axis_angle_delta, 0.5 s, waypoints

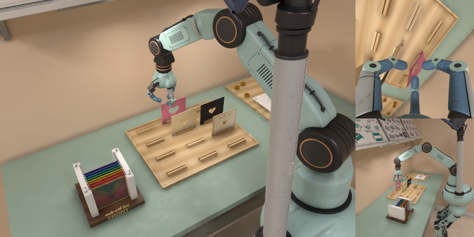R 579 148 153, 1 0 -100, 100 0 1, 34, tips 0 -25 132, 22 13 132, -21 13 132. Base. Camera -340 584 876, 69 -37 -62, -49 -87 -4

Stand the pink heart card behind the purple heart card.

position: 2.7 -5.2 -1.0; rotation: 0.11 0.32 0.94 0.5; gripper: 3.4; thumb: 0.0 0.0 0.0; index: 0.0 0.0 0.0; middle: 0.0 0.0 0.0
base: 0.0 0.0 0.0
